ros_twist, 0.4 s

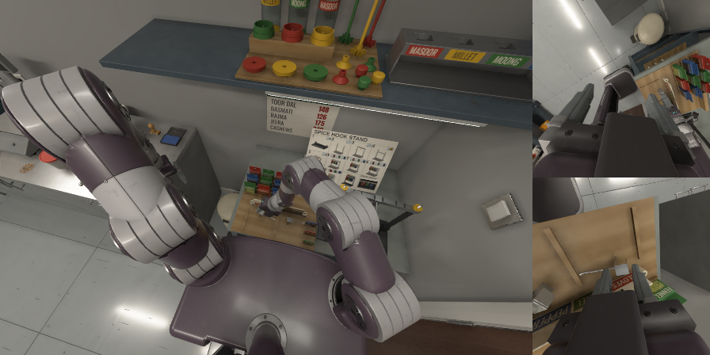R 363 120 82, 1 42 -91, 5 91 42, 38. L 254 423 391, 0 1 -100, 76 -65 0, 94. Base. Camera 9 19 980, 52 12 -85, 24 -97 0

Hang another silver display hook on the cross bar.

right_twist: {linear: {x: 0.002, y: 0.007, z: -0.018}, angular: {x: 0.00, y: 0.00, z: -0.02}}
right_gripper: {position: 0.038}
left_twist: {linear: {x: 0.000, y: 0.000, z: 0.000}, angular: {x: 0.00, y: 0.00, z: 0.00}}
left_gripper: {position: 0.094}
cmd_vel: {linear: {x: 0.000, y: 0.000}, angular: {z: 0.000}}
